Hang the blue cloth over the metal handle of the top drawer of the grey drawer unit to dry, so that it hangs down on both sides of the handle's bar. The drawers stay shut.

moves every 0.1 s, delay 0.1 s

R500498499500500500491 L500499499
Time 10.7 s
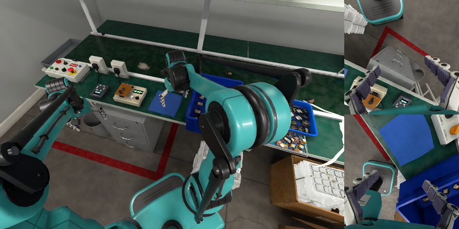C557 R501658369500600500587500548116e526553276 L399664337500600500412500452116e438558249

R500498502500503500500 L498502500500503500500
R499499506500507500477 L493508501501507500500
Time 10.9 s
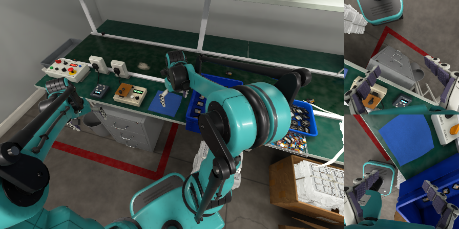C557 R501658369500600500588500548116e526553276 L399664337500600500412500452116e438558249

R498499511500512500500 L488515503501512500500
R497499515500516500475 L483522505502516499500
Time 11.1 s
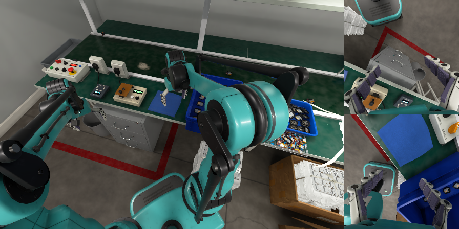C557 R501658370500600500590500544094e526553277 L397665337500600500410500456116e438558250

R497499518500520500500 L480526506502519499500
R497500519500522500483 L479529507502521499500
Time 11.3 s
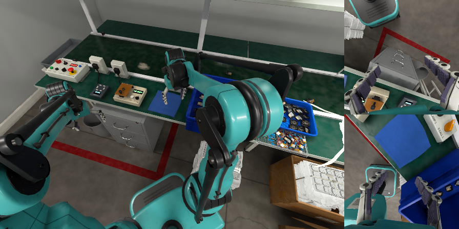C557 R500658373500600500594500535078e526553279 L394670338501600501406501465116e436560252

R499503520500523500500 L478530507502522500500
R500508520500523500488 L478530507502522500500
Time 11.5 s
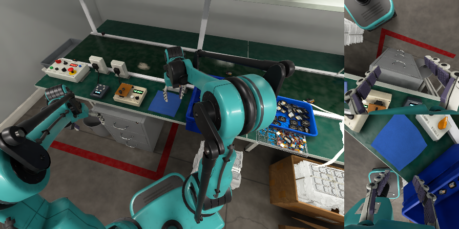C557 R500658376500600500597500525067e525554282 L392674339502600502403502474116e433562256

R503515520501523500500 L478530507502523500500
R505521520501522500490 L477530507502523499500
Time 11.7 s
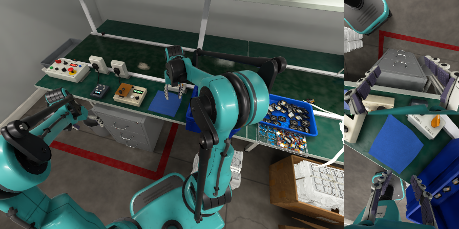C557 R500660380500600499600500508055e524555286 L387680341502600503400502491116e430565259

R506525519501522500500 L477530507502523499500
R507527518500522500494 L477530507502522499500
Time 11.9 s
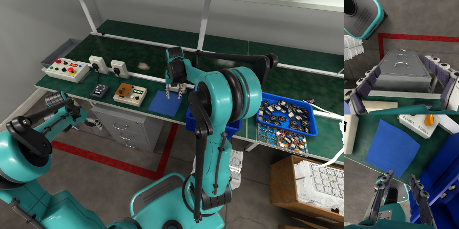C557 R501664384500600500600500495046e523556290 L383686342503600504400503505116e427568263

R507525516500520500500 L478530507502522500500
R507521514500517500500 L478530507502522500500
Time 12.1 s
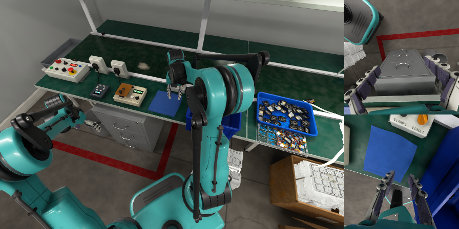C558 R502669387500600500598500482040e523558295 L379691343505600504402504518116e423572266

R505514509500511500500 L482524505502517500500
R502506505500506500500 L489513503502510500500
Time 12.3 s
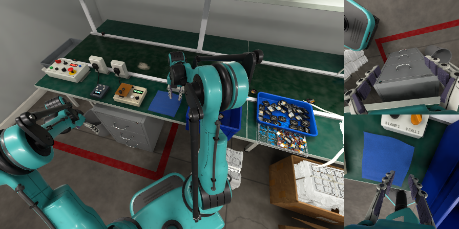C558 R503673389500600500596500473040e522560299 L375697344505600505405504531116e419576269

R501501501 L496504501501504500500
hold
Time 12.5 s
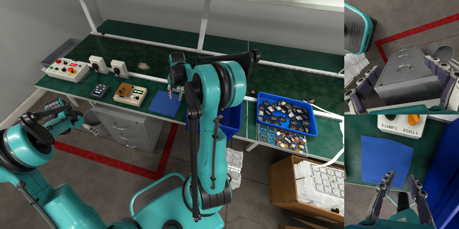C558 R504674390500600499595500470040e522561301 L374699345506600505407504536116e417578271

hold
L500499499
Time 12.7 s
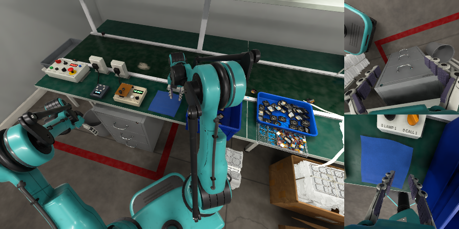C558 R504674390500600500595500469040e522561301 L374699345506600505407503537116e417579271

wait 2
R500497498 L500497498
hold
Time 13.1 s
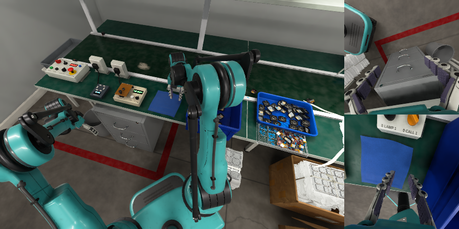C558 R504674390500600500595500469040e522561301 L374699345506600505407503537116e417579271

hold
hold
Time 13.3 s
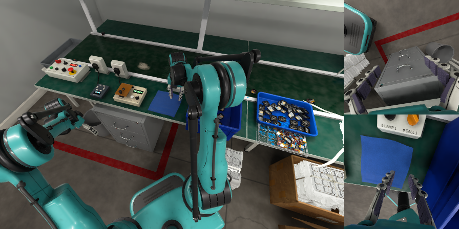C558 R504674390500600500595500469040e522561301 L374699345506600505407503537116e417578271

R500499499 L499500500500501500500
R500507499 L493509502501508500500
R500517499 L486519504501515500500
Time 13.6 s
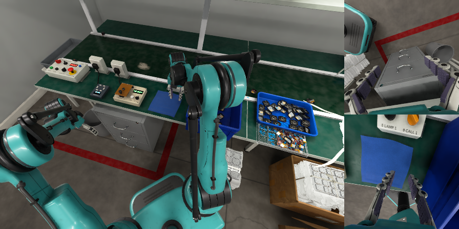C558 R504674390500600500595500469040e522561301 L374699345506600505407503537116e417579271

R500527500 L480527506502520499500
R499531500 L478530507502522499500
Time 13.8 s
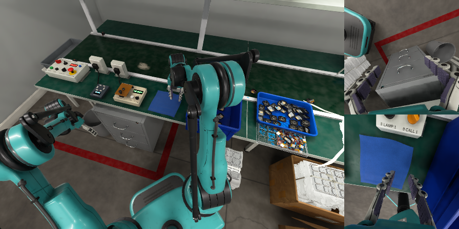C557 R503677390500600500595500469040e522562302 L371702346506600505410503544116e415581273

R500530499 L478530507502522499500
R500526498 L478530507502522499500
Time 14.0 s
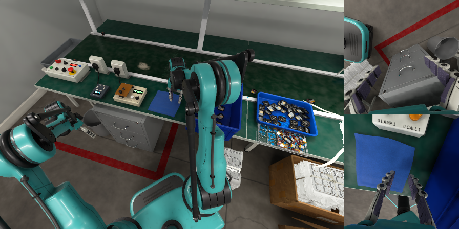C558 R503682390500600500595500469040e521564305 L368707347508600506417503555116e412586275

R500520498 L478530507502522500500
R500514499500500500490 L478530507502523500500
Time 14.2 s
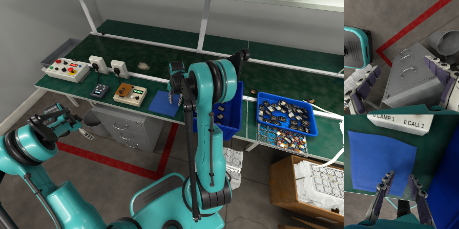C558 R503687390500600500595500469040e521565308 L364713348509599505425503566116e408591277

R500508499 L477531507502523500500
R500503499500500500490 L477530507503522499500
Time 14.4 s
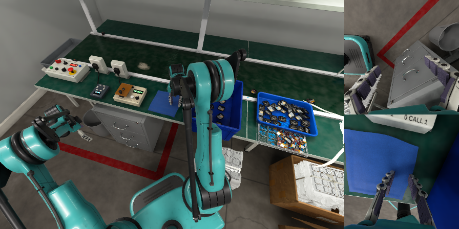C558 R503690390500600500595500469040e520567310 L360718350510599505434503575116e405597279

L478530507503521499500
R501502500500500500490 L480528507502520500500
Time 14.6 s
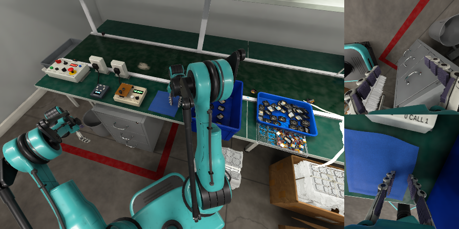C557 R503691390500600500595500470032e520567310 L356724351511599505445502584116e402604281

R501502500500500500490 L483524506502518500500
R501502500500500500490 L486519505502515500500
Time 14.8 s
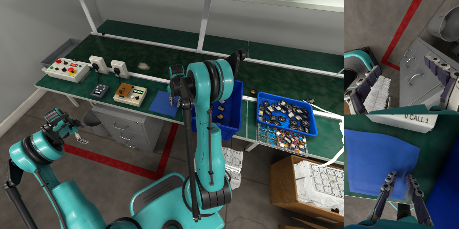C557 R503691390500600500595500469023e521567310 L353729352513599505456501590116e400611283

R501503500500500500490 L491511503501509500500
R501503500500500500493 L496505501
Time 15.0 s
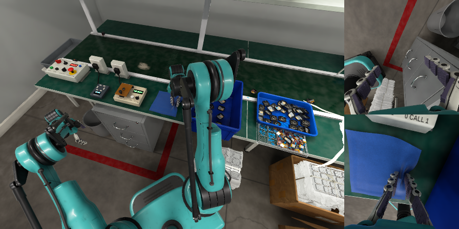C557 R503691390500600500595500470013e521567310 L350733353514599504465501594116e398616283

R501503499500500500494
hold
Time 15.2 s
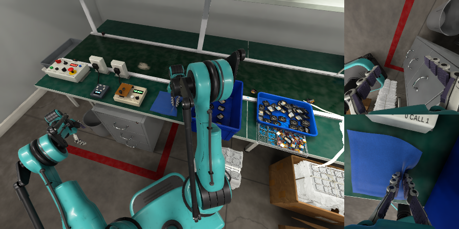C557 R503691390500600500595500470006e521567311 L349735354514599504469500595116e397619284

R501503499
hold
R501503500500500500490
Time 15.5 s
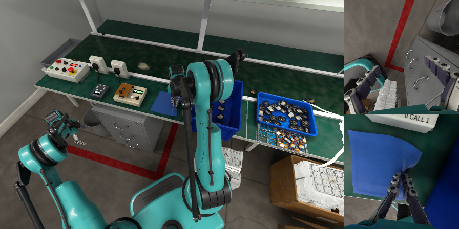C557 R503691390500600500595500470006e521567311 L349735354514599504469500595116e397619284

hold
hold
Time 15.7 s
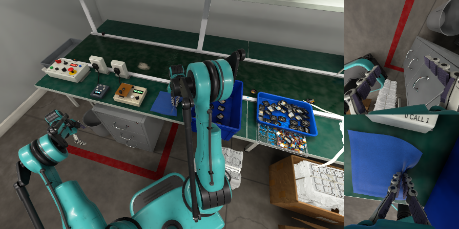C557 R503691390500600500595500470005e521567311 L349735354514599504469500595116e397619284

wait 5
L501498501
hold
hold
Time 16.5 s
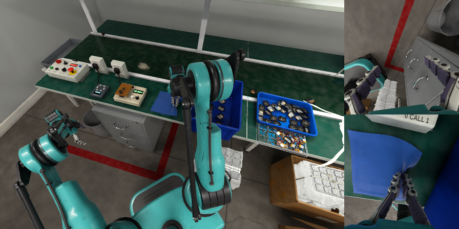C557 R503691390500600500595500470004e521567311 L349735354513599504469500595116e397619284

hold
R499494500
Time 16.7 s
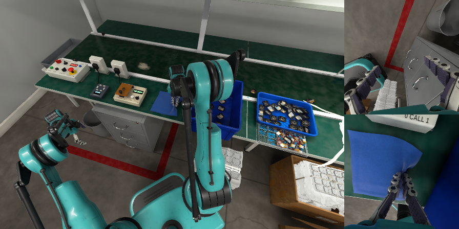C557 R503691390500600500595500470004e521567311 L349735354513599504469500595116e397619284

R496486501
R492476502
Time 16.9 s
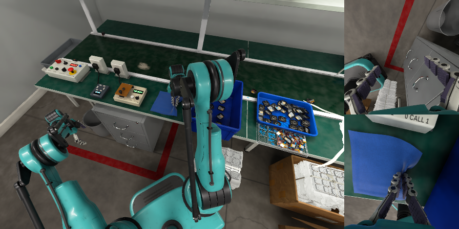C558 R503690390500600500595500470004e520567310 L349735354513599504469500595116e397619284

R487468503
R480468505 L500498499
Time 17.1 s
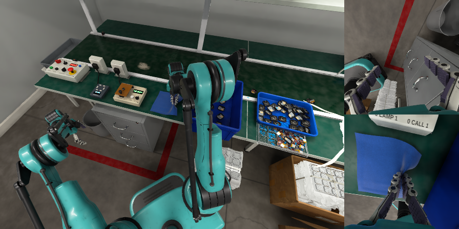C558 R502686390500600500595500470004e520566308 L349735354513599504469500595116e397618283

R475472507
R470481509
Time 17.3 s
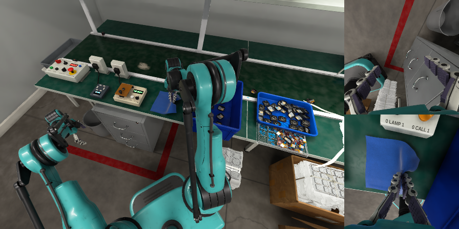C558 R498681392500600500595500470004e520564306 L349735354513599504469500595116e397618284

R467490510
R466501511
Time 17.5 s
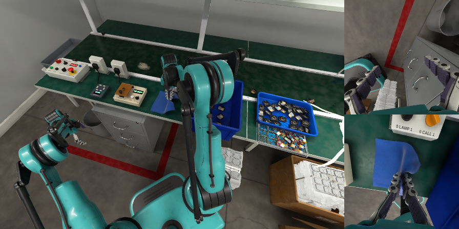C558 R493678393500600500595500470004e519564306 L349735354513599504469500595116e397619284

R467509510
R472515509
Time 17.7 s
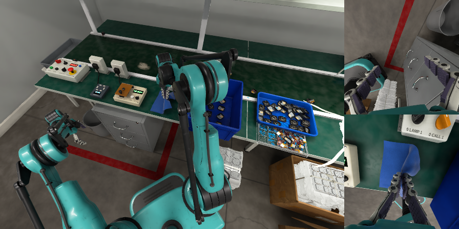C558 R487679395500600500595500470004e516566307 L349735354513599504469500595116e397618283

R477518507
R483518505
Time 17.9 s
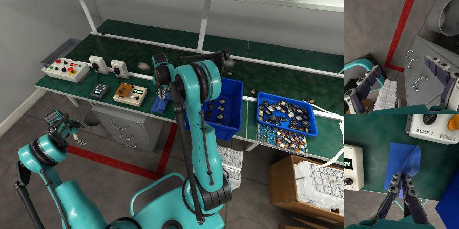C558 R482682397500600500595500470004e514568310 L349735354513599504469500595116e397618283

R488516503500500500521
R493510501
